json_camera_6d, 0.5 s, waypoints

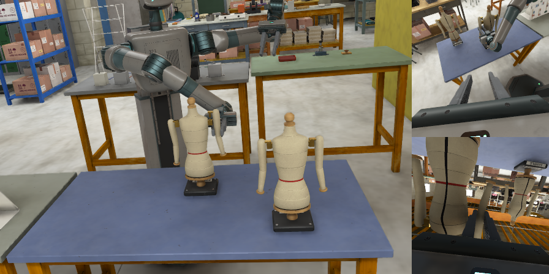R 44 -19 1490, -11 37 -92, 99 -5 -14, 21. L 286 -390 1849, -21 93 -29, -90 -7 43, 49. Base. Camera 759, -10 -93 -36
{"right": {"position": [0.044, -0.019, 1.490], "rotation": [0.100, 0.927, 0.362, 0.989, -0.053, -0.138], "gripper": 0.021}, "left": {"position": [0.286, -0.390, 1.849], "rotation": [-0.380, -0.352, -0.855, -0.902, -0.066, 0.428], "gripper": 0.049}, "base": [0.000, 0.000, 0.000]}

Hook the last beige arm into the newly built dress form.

{"right": {"position": [0.044, -0.010, 1.492], "rotation": [0.103, 0.929, 0.356, 0.985, -0.047, -0.163], "gripper": 0.000}, "left": {"position": [0.287, -0.390, 1.849], "rotation": [-0.380, -0.352, -0.855, -0.902, -0.066, 0.427], "gripper": 0.049}, "base": [0.000, 0.000, 0.000]}
